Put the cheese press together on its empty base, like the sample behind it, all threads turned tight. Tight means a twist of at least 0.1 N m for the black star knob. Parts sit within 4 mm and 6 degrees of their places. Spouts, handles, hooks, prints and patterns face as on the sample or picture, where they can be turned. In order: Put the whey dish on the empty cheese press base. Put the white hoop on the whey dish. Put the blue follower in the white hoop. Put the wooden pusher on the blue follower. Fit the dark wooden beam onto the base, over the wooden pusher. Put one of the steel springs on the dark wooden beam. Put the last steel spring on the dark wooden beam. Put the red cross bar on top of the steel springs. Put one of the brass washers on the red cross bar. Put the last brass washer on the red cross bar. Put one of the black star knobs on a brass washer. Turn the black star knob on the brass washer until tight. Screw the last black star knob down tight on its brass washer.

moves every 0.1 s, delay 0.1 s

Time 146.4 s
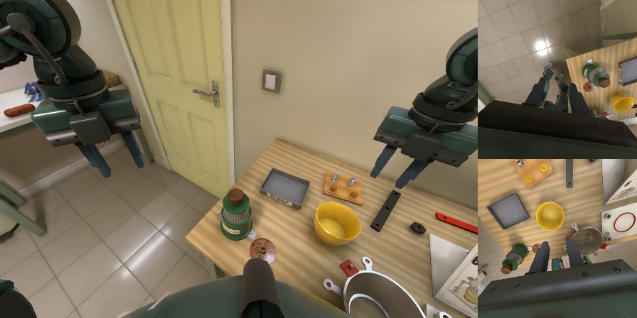C542 R575573315500600500576500436032e627525261 L448561309500600500590500543044e381518277 E505542

R522528537500507500500e496505511
R522528536500507500500
R522529536501507500500
R522528537501506500500
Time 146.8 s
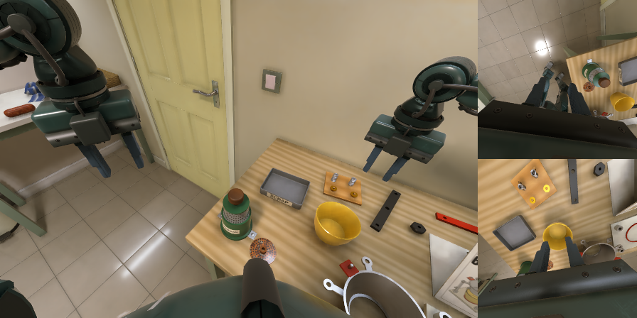C542 R585586331500600499570500428032e624528268 L448561309500600500590500543044e381518276 E505542

R522528537501506500500
R522528537501507500500
R522528537501507500500
R522529537501506500500
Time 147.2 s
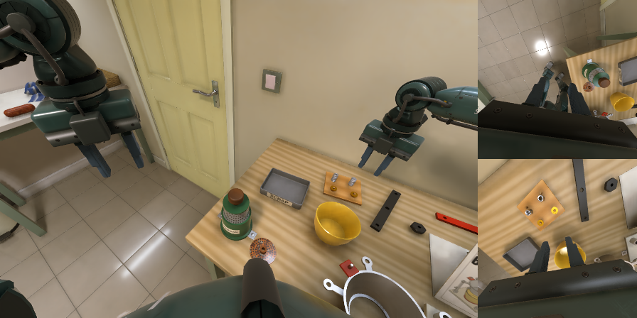C542 R595599347500600499562500421032e618534277 L448561309500600500590500543044e381517277 E505542

R521530536500506500500
R517530530500506499500
R513529523501505499500
R507524514
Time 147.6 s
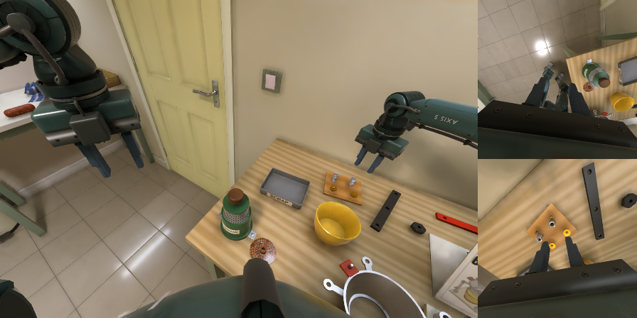C542 R603612360500600499555499416032e608542288 L448561309500600500590500543044e381517276 E505542

R502518506501501500500
R499510502
hold
hold
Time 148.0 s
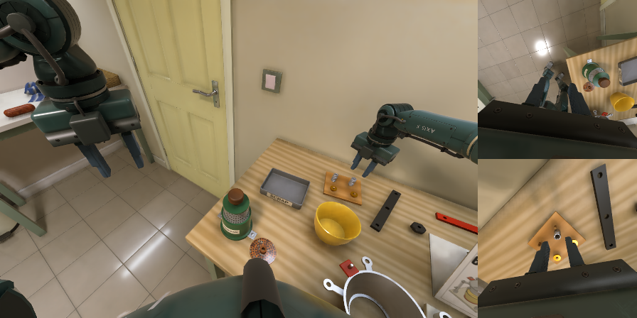C542 R604619362500600500553500415032e606545290 L448561309500600500590500543044e381517277 E505542

hold
R500510499
R500520499
R500523499
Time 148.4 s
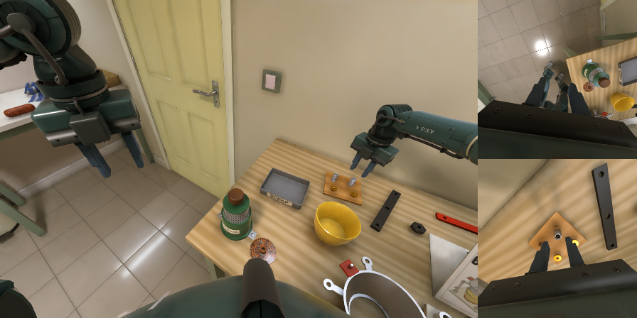C542 R604622362500600500553500415032e605547290 L448561309500600500590500543044e381518277 E505542

R500520500501501500500
R500518500
R500515500500500500500
R499509501
